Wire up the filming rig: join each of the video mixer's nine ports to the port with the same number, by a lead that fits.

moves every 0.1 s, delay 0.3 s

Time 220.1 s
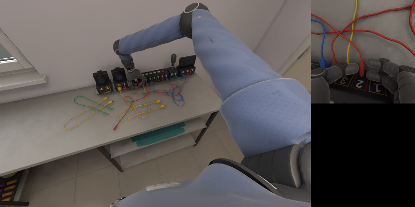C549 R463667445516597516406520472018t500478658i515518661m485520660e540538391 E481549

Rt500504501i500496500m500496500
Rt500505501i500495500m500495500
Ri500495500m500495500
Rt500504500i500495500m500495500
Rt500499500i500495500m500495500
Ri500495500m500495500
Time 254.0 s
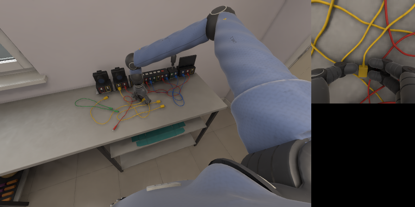C549 R474675410504599511421496561023t500477659i515522660m485522660e565540392 E481549

Rt500505500i500495500m500495500
Rt500499500i500495500m500500499
Ri500495500m500501499
Ri500495500
Ri500495500
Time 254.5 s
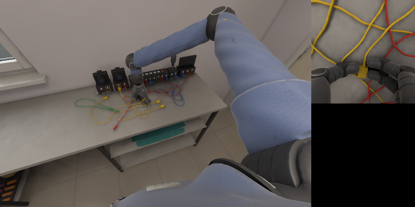C549 R474675410504599511421496561015t500480659i515516660m485520661e565540392 E481549

Ri500495500
Ri500495500
Ri500495500
Ri500495500
Rt500503499i500499499m500499500
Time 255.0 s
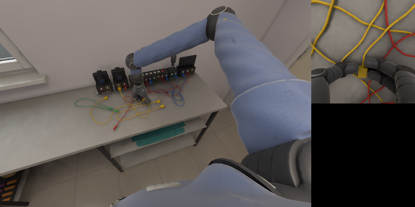C549 R474675410504599511421496561015t500478659i515510660m485520660e565540392 E481549

Rt500506498i500497498m500497499
Rt500509496i500495497m500495498
R499498499m500495498
R499496499t500506498i500495498
R499493499t500505498
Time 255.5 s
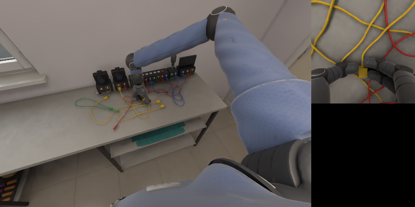C549 R474675410504599511421496561012t500480659i515509660m485520660e565540392 E481549

R500491499i500495497
R500490499t500506497i500494497
R499493499
R499496499
hold
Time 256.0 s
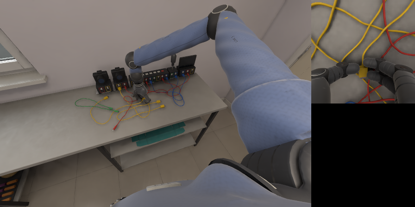C549 R474672410504599511421496561011t500481659i515509661m485519659e566539392 E481549

hold
hold
hold
hold
hold
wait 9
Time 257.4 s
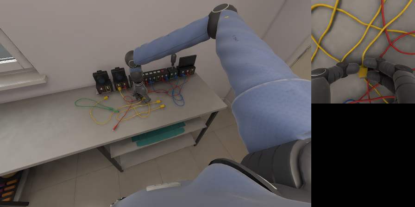C549 R474672410504599511421496561011t500481659i515509661m485519659e566538392 E481549

hold
R499496499
R499492499
R498486500500499500500e501490499
R497481502500496500500
R495479504500491500500
R493480505500485501500
R492481507500482501500
R493483507500482501500m500496499
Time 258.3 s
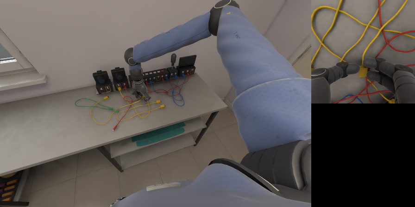C549 R473666411503599511418496557011t500481659i515509661m485519659e566533391 E481549

R491486510500483501500t500507496i500493496m500495498e499492499
R489489512501482501500t500508496m500494498e498491499
R487494513500482501500i500492496
R486498513500482501500
R486500514500483501500
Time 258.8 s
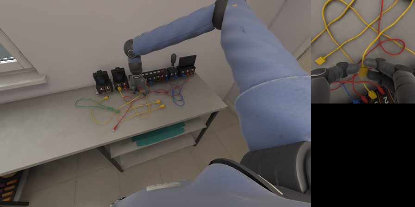C549 R468658416498599512404494529011t500481659i515509661m485519660e567527390 E481549

R488501514500482501500
R490502516500482502500
R491503517500483502500e493502501
R492504518500484501500
R492504519500486501500
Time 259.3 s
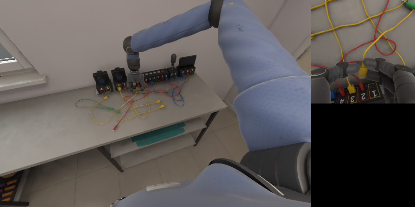C549 R462658424492599510400493495010t500481659i515509661m485518660e564528390 E481549

R492507521500491500500
R492509522
R493508517
R495505509
hold
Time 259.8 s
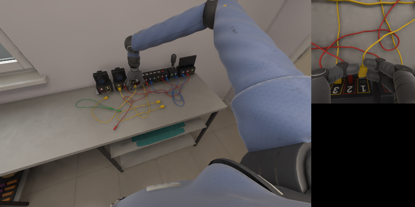C549 R457662435489599507404492472010t500481659i515509661m485518660e557530391 E481549

R500499499
hold
hold
R499499499
hold
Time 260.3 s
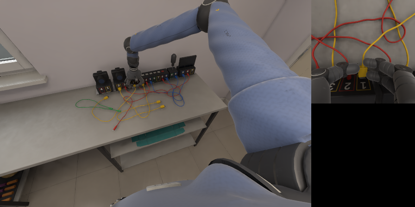C549 R456664439489599507404492472010t500481659i515509661m485518660e555532391 E481549

hold
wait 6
R499501500501498501500
R498503502502496501500
R498504503
R497503503501499500500
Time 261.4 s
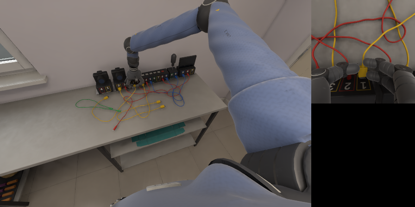C549 R456665439489599507404491472010t500481659i515509661m485518660e556532391 E481549

R498502502
R499500501
R499499502
R498499503
R498499503
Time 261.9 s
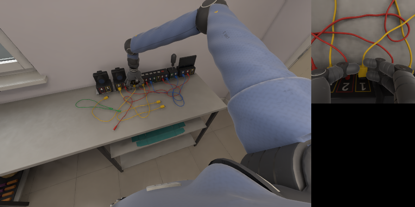C549 R455667441488599509405491469010t500481659i515509661m485518659e555534392 E481549

hold
hold
hold
R499499501499500502500
R500499499499500504500
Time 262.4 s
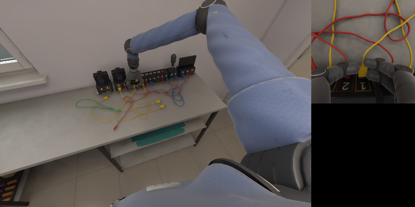C549 R455667441488599509405492469010t500481659i515509661m485518660e554534392 E481549

R501499499498499505500
R501500500498499505500e511504500
hold
R499501501
R498501502
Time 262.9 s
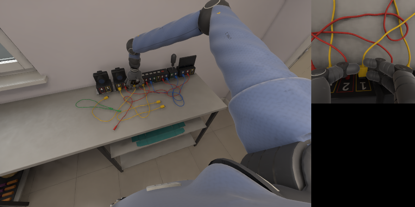C549 R455666441483598507406486469010t500481659i515509661m485518660e559534392 E481549

R498501503
hold
hold
R499501501499500501500
R500501499
